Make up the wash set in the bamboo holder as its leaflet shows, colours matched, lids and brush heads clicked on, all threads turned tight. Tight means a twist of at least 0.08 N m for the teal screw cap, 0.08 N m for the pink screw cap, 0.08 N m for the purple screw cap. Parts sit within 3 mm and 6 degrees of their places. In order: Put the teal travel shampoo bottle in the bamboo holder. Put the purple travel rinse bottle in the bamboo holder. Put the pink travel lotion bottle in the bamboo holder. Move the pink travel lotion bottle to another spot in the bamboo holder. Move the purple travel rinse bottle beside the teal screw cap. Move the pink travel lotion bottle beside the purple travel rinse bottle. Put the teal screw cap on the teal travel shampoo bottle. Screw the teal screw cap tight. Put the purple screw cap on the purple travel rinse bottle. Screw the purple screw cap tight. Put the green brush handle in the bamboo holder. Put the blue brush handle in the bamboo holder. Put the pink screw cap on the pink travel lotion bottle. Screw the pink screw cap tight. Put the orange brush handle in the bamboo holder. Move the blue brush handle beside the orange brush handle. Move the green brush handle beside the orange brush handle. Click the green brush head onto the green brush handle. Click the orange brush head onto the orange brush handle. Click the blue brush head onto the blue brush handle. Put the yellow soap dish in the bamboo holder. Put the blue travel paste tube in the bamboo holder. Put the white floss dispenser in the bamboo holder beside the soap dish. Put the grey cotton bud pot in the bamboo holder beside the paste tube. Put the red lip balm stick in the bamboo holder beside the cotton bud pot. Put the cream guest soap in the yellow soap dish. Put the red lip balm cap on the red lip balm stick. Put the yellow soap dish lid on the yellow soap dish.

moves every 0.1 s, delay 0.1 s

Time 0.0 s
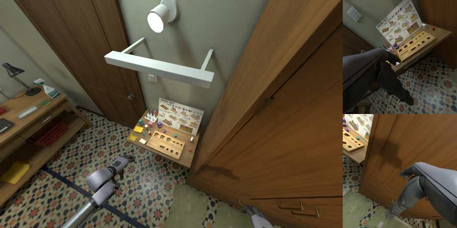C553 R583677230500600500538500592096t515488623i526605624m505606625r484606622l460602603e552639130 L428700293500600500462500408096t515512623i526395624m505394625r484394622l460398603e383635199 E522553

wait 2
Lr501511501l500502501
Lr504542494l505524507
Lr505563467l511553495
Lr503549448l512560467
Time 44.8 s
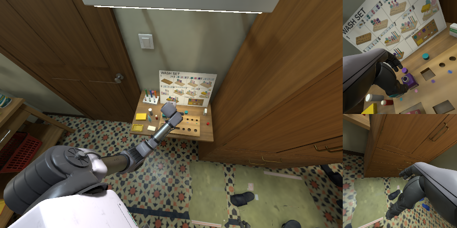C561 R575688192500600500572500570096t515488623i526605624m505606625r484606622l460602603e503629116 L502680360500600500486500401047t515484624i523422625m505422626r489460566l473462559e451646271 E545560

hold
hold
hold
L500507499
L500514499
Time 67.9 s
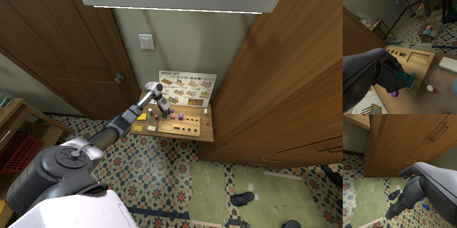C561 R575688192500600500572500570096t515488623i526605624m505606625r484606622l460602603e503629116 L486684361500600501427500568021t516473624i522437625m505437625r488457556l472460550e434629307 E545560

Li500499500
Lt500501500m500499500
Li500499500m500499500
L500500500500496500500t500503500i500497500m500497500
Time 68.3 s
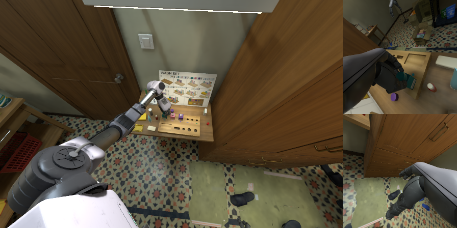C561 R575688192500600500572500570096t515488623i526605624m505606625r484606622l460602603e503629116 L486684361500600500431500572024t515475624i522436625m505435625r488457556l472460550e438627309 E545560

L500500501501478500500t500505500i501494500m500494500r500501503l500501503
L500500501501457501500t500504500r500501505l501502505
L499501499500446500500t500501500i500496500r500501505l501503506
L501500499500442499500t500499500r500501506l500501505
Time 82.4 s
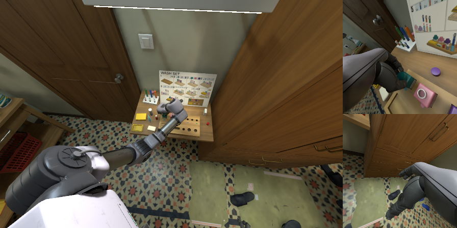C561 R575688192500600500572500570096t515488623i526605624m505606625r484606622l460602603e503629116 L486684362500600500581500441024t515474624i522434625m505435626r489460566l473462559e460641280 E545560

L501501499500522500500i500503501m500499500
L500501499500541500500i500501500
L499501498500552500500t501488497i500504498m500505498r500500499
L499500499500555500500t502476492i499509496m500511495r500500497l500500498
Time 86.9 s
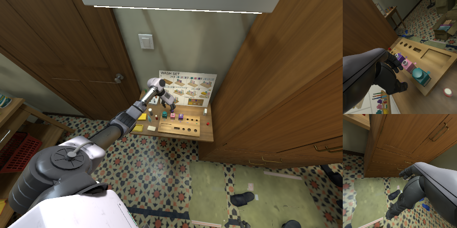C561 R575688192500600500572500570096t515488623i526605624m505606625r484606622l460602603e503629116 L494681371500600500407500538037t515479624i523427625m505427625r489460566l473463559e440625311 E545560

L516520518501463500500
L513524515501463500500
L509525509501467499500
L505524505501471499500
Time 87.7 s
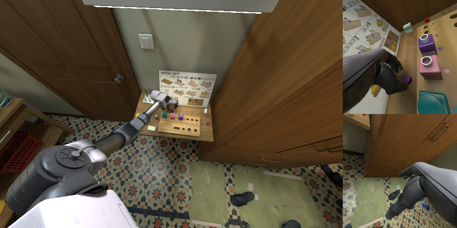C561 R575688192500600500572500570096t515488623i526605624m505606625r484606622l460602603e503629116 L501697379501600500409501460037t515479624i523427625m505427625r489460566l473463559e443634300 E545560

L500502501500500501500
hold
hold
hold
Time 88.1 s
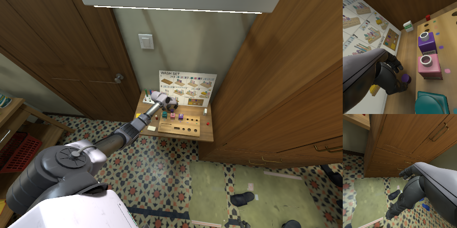C561 R575688192500600500572500570096t515488623i526605624m505606625r484606622l460602603e503629116 L501698379500600500409500459037t515479624i523427625m505427625r489460566l473463559e444634300 E545560

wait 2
L500506499500500499500
L500512499
L500514499
L500512500i500501500m500502500
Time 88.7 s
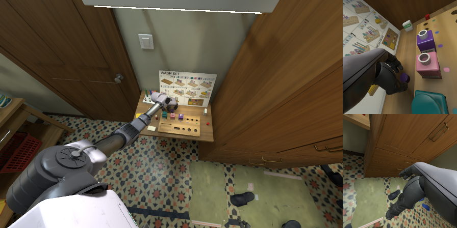C561 R575688192500600500572500570096t515488623i526605624m505606625r484606622l460602603e503629116 L501700379501600500409501459037t515479624i523427625m505427625r489460566l473463559e444634300 E545560

L500509500t500496500i500505500m500505500
L500505500m500505500
Li500505500m500505500
Lt500497500i500505500m500505500
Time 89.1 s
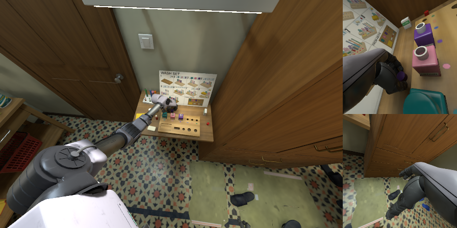C561 R575688192500600500572500570096t515488623i526605624m505606625r484606622l460602603e503629116 L501704379501600500409501459030t515476624i522431625m505431625r489460566l473463559e446634300 E545560

Li500505500m500505500
Lt500497500i500505500m500505500
Lt500502500i500505500m500503500
Lt500497499i500502499m500502499
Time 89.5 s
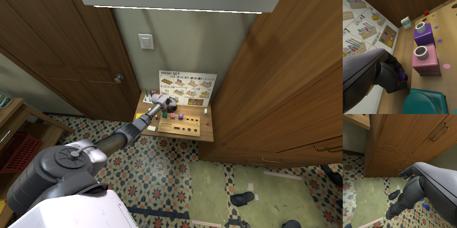C561 R575688192500600500572500570096t515488623i526605624m505606625r484606622l460602603e503629116 L501704379501600500409501459024t515475624i522436626m505436626r489460566l473463559e446634300 E545560

Lt501489498i500503499m500504498r500500497l500499498
Lt502481496i500505498m500506497l500500497
L500499500500499500500i499507498r500500497
L500492500500494500500t501483496i499509498m500509497r500500497l500500498
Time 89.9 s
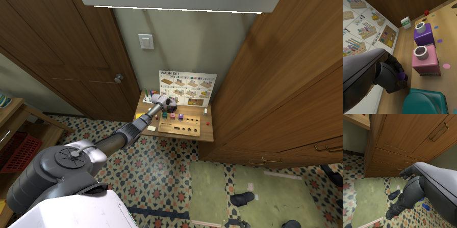C561 R575688192500600500572500570096t515488623i526605624m505606625r484606622l460602603e503629116 L501704379501600500409501459021t515473624i522437625m505437625r489460564l473462557e446634300 E545560

L501483500500487500500i499510497r500500497l500500498
L501477498500476500500r500500497l500500498
L502475497500468500500r500499497l500499498
L504474496500462500500
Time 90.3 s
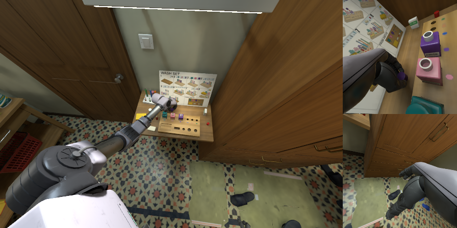C561 R575688192500600500572500570096t515488623i526605624m505606625r484606622l460602603e503629116 L501698379500600500418501443021t515473624i522437625m505438625r489460560l473463555e443637296 E545560

L506474495500461500500t501483495i499508497r500499498l500499498
L507474493500461501500
L509475490500460501500r500499498l500499498
L512478486500460501500
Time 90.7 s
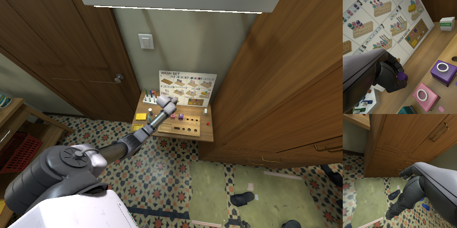C561 R575688192500600500572500570096t515488623i526605624m505606625r484606622l460602603e503629116 L503687376501600500458500409020t515473624i522437625m505438626r488459558l473461552e448641286 E545560

L515482484500460501500
L516487482500461501500
L517489480500460501500
L518491479500460501500
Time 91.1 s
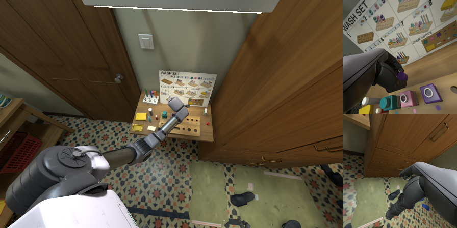C561 R575688192500600500572500570096t515488623i526605624m505606625r484606622l460602603e503629116 L508680370501600500513500401020t515473624i522437625m505438626r488458556l472461551e463641280 E545560

L518493479500461501500
L517495481500465501500
L515498483499469501500
L511504487499476501500
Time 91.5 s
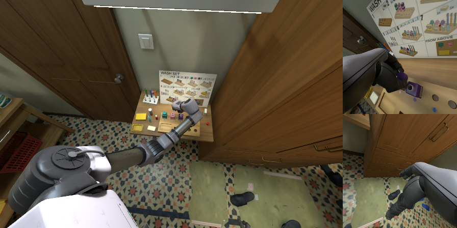C561 R575688192500600500572500570096t515488623i526605624m505606625r484606622l460602603e503629116 L515677362500600501563501422020t515473624i522437625m505438626r488458556l472461551e478634278 E545560

L506508493499483501500
L502508496
hold
L501502499
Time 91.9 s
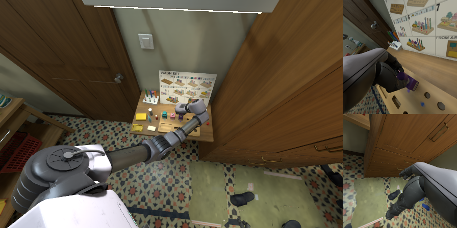C561 R575688192500600500572500570096t515488623i526605624m505606625r484606622l460602603e503629116 L518679358499600500581501441020t515473624i522437625m505438626r488458556l472461551e485629281 E545560

hold
hold
hold
L500500500500499500500
hold
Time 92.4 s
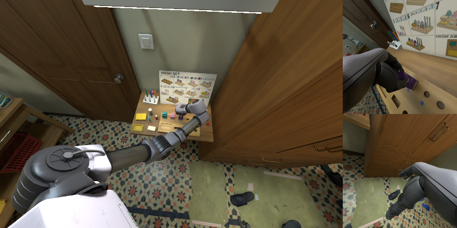C561 R575688192500600500572500570096t515488623i526605624m505606625r484606622l460602603e503629116 L518679358499600500581501441020t515473624i522437625m505438626r488458556l472461551e485629281 E545560

hold
hold
L499501500
L499503499
L499505499
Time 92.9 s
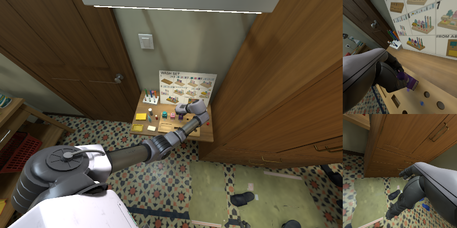C561 R575688192500600500572500570096t515488623i526605624m505606625r484606622l460602603e503629116 L518680358499600500581501442020t515473624i522437625m505438626r488458556l472461551e485629281 E545560

L500506499
L500505500
L500504500
L500504500t503483495i499508498r500499500l500499500
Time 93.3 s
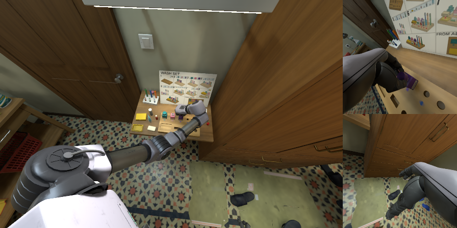C561 R575688192500600500572500570096t515488623i526605624m505606625r484606622l460602603e503629116 L518682357499600500581501442020t515473624i522437625m505438626r488458556l472461551e485629281 E545560

L500505500
hold
hold
hold
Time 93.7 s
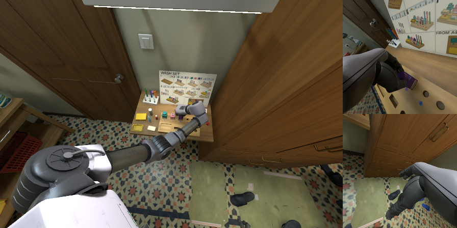C561 R575688192500600500572500570096t515488623i526605624m505606625r484606622l460602603e503629116 L518683357499600500581501442020t516473624i522437625m505438626r488457556l472460551e485629281 E545560

L500502500500523500500t501482495m500509496
L501502500499546500500
L499503497499559500500
L500502498500559500500
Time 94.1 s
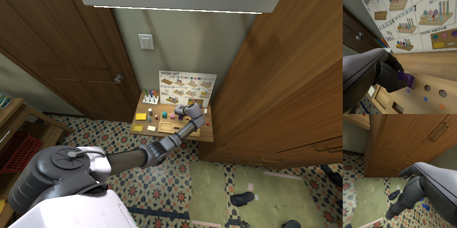C561 R575688192500600500572500570096t515488623i526605624m505606625r484606622l460602603e503629116 L518683357499600499551499414020t516473624i522437625m505438625r488457556l472460551e480634276 E545560

L500501499501558500500
L500502499500559499500
L500502499500559499500
L500501499500560499500
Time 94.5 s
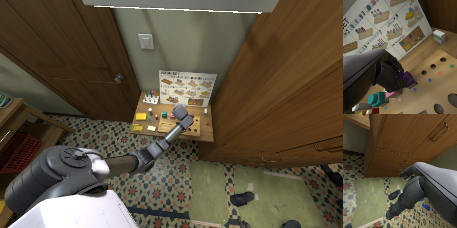C561 R575688192500600500572500570096t515488623i526605624m505606625r484606622l460602603e503629116 L518683357499600499471499404020t516473624i522437625m505438625r488457556l472460551e465643269 E545560

L500501498499559499500
L500502498499560499500
L500501499499560499500
L500501498499559499500
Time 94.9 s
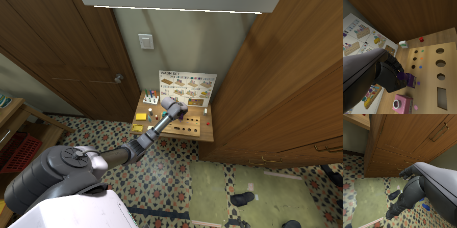C561 R575688192500600500572500570096t515488623i526605624m505606625r484606622l460602603e503629116 L519683357498600501410499457020t516473624i522437625m505438625r488457556l472460551e452643280 E545560

L499501498498559499500
L499501499498559499500
L499501499498559500500
L499501498499555500500t500486496i500507498m500506497
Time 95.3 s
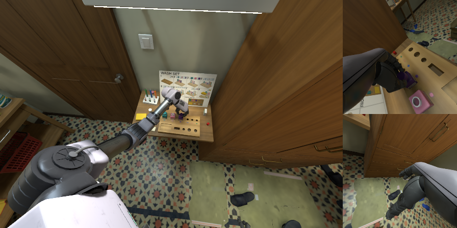C561 R575688192500600500572500570096t515488623i526605624m505606625r484606622l460602603e503629116 L518683357499600501407499537020t516473624i522437625m505438625r488457556l472460551e454634298 E545560

L499501498499536499500t500495499i500502499m500502499
L499501498499514500500t500501500i500499500m500499500
L499501498
Lt500501500i500499500
